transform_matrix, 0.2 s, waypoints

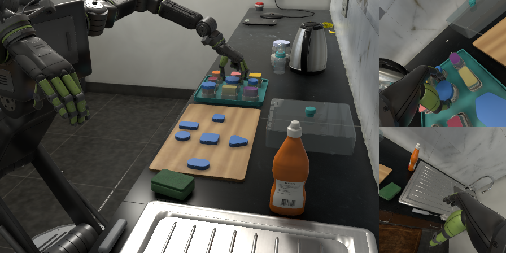R 449 -331 290, 0 0 -100, 100 0 0, 96, tips 15 -12 123, 21 106 124, 4 106 125, -13 107 122, -28 104 102. L 384 596 56, 1 1 -100, -96 -27 -1, 49, tips 14 -15 124, 24 -78 125, 7 -80 125, -10 -43 56, -22 -42 51. Base. Camera 1033 -844 602, -46 78 -43, 87 50 -1
right matrix: 0.000 1.000 0.000 0.449 1.000 0.000 0.003 -0.331 0.003 0.000 -1.000 0.290; gripper: 0.096; thumb: 0.015 -0.012 0.123; index: 0.021 0.106 0.124; middle: 0.004 0.106 0.125; ring: -0.013 0.107 0.122; little: -0.028 0.104 0.102
left matrix: 0.272 -0.962 0.011 0.384 -0.962 -0.272 0.011 0.596 -0.007 -0.013 -1.000 0.056; gripper: 0.049; thumb: 0.014 -0.015 0.124; index: 0.024 -0.078 0.125; middle: 0.007 -0.080 0.125; ring: -0.010 -0.043 0.056; little: -0.022 -0.042 0.051
base: 0.000 0.000 0.000

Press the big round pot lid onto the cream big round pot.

right matrix: 0.000 1.000 -0.002 0.451 1.000 0.000 0.001 -0.329 0.001 -0.002 -1.000 0.291
left matrix: 0.270 -0.963 0.001 0.384 -0.963 -0.270 0.006 0.596 -0.005 -0.003 -1.000 0.055; gripper: 0.051; thumb: 0.014 -0.013 0.124; index: 0.024 -0.080 0.125; middle: 0.007 -0.082 0.125; ring: -0.010 -0.043 0.055; little: -0.021 -0.042 0.051
